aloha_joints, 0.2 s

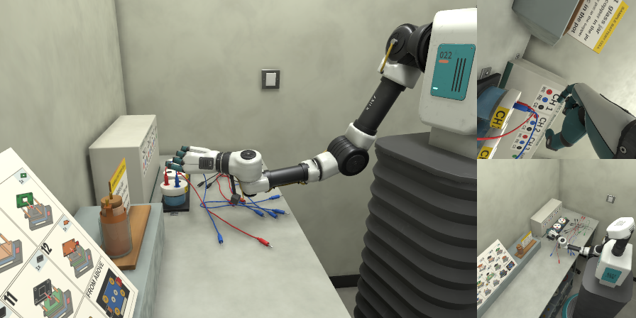R joints 13 14 71 -89 -28 26, 584 -425 164, 37 -92 -12, 92 35 17, 40, tips 14 9 118, 15 85 119, 6 43 73, -10 41 64, -21 39 58. Torso joints 452. Base. Camera 715 561 512, -29 -90 -33, -95 31 0
[0.220, 0.252, 1.233, -1.550, -0.483, 0.462, 0.42, 0.014, 0.009, 0.118, 0.015, 0.085, 0.119, 0.006, 0.043, 0.073, -0.010, 0.041, 0.064, -0.021, 0.039, 0.058, 0.452, 0.000, 0.000, 0.000]

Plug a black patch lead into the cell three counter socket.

[0.222, 0.250, 1.234, -1.552, -0.482, 0.461, 0.45, 0.014, 0.007, 0.118, 0.015, 0.085, 0.120, 0.006, 0.043, 0.074, -0.010, 0.041, 0.065, -0.021, 0.039, 0.059, 0.452, 0.000, 0.000, 0.000]
